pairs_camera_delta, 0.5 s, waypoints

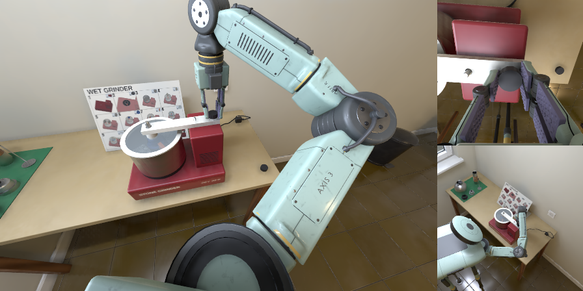R -20 -112 486, 0 68 73, 96 -21 20, 30. Base. Head 8 47. Camera 1347, 0 -68 -73

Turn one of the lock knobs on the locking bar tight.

position x=+0 y=+0 z=+0 rotation rx=+0.0 ry=+3.4 rz=+3.7 grip=-12 | base forward=+0 left=+0 turn_left=+0.0 | head pan=+0.1 tilt=+0.0
